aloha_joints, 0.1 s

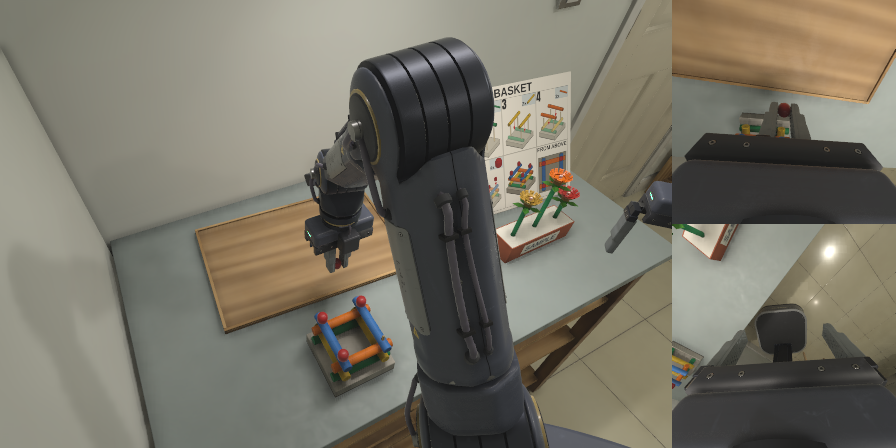R joints -39 30 -16 94 -11 66 30, 441 -58 1049, 0 0 -100, 0 -100 0, 110. L joints 13 20 -26 107 -11 43 15, 363 439 926, 0 0 -100, 69 -72 0, 17. Torso joints 538. Base. Camera -128 320 1557, 67 17 -72, 28 -96 4
[0.227, 0.353, -0.446, 1.871, -0.192, 0.744, 0.259, 0.15, -0.677, 0.529, -0.274, 1.634, -0.198, 1.152, 0.523, 1.00, 0.538, 0.000, 0.000, 0.000]

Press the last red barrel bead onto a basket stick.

[0.121, 0.197, -0.476, 2.004, -0.286, 0.787, 0.369, 0.00, -0.677, 0.529, -0.274, 1.634, -0.198, 1.152, 0.523, 1.00, 0.538, 0.000, 0.000, 0.000]
